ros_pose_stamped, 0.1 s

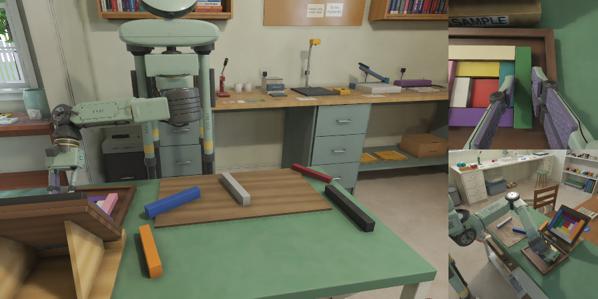R 614 -319 45, 58 -4 -81, -6 -100 0, 24. Camera 1313 30 450, -92 14 -37, 16 99 -1
pose: {position: {x: 0.6137, y: -0.3189, z: 0.0455}, orientation: {x: 0.952, y: -0.028, z: 0.305, w: 0.011}}
gripper: {position: 0.0235}

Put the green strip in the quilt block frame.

pose: {position: {x: 0.6138, y: -0.3190, z: 0.0457}, orientation: {x: 0.952, y: -0.028, z: 0.305, w: 0.011}}
gripper: {position: 0.0357}
